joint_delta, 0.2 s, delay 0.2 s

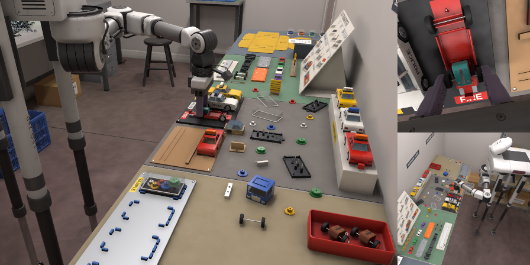R joints -91 92 92 133 90 88 153, 557 153 838, -1 1 -100, -25 -97 -1, 51. Torso joints 589. Base. Camera 555 -916 1322, -1 88 -47, 100 1 1

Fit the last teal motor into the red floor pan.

R500495511499511495500490
